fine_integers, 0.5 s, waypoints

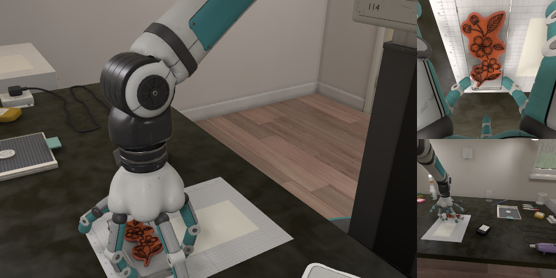R 772 80 20, 1 5 -100, -52 85 4, 158, tips 0 -118 127, 109 -36 131, 22 29 149, -67 92 131, -35 -12 148. Camera 958 495 428, -50 -74 -44, -83 56 0
77183,7994,1953,-8431,29981,743,15810,0,-11835,12664,10927,-3583,13077,2180,2917,14904,-6686,9225,13142,-3469,-1187,14826

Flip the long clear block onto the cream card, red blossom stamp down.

77113,6656,6627,-8425,30200,-207,15810,0,-11807,12704,11098,-3648,12903,1813,2566,14798,-6799,9393,12957,-2963,-944,14686
